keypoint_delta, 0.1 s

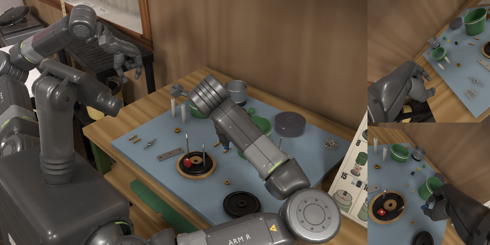R 76 610 753, 0 100 -1, 58 0 82, 0, tips 15 37 124, 16 59 125, 7 45 63, -10 42 56, -22 42 51. L -196 551 1009, 0 100 0, -86 0 -50, 11, tips 15 -28 124, 15 -65 125, 6 -44 74, -10 -40 66, -22 -39 59. Base. Camera 745, -4 59 81, 100 6 0

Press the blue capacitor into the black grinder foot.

R464504533503500505497500499t501514495i502487495m500500500r500499501l500500500 L500500500503500503495500498t500501500i500500500m500500500r500500500l500500500 B500500500
